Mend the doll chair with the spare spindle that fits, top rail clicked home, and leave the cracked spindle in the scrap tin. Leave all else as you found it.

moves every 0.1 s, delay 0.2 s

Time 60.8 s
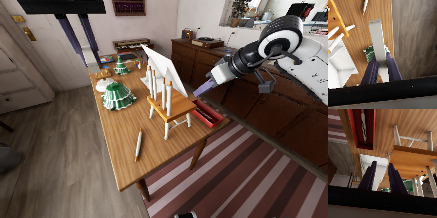C542 R540563346469581550415500447032e621545288 L452531335482594529415500447021e411492268 E492542

R473479460
R472493459
R471506459e483486513
R470520463498501500500e481484512
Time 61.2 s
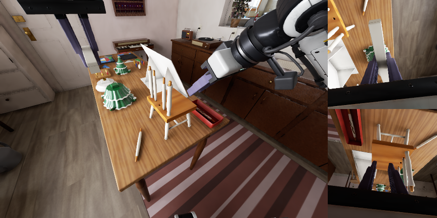C542 R529554329469581550415500447032e613539296 L452531335482594529415500447021e411492268 E492542

R469528469498503500500e473490516
R465532476497506499500e463491522
R462532482495509499500e454482521
R461532487494512499500e448484519
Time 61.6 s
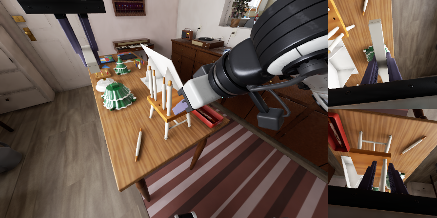C542 R514565315473583549412500452032e600533303 L452531335482594529415500447021e411492268 E492542

R460531491494514499500e443488516
R459531494493515499500e442490511
R458530496493515499500e443499507
R458529498493516499500
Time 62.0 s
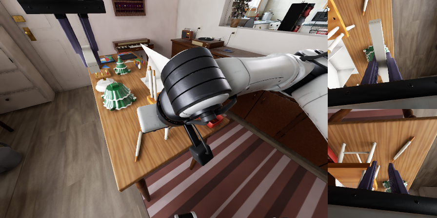C542 R499577311484587547405499469032e582528309 L452531335482594529415500447021e411492268 E492542

R460527499493516499500
R468521500494512499500
R478514501496508500500
R488507501498505501500
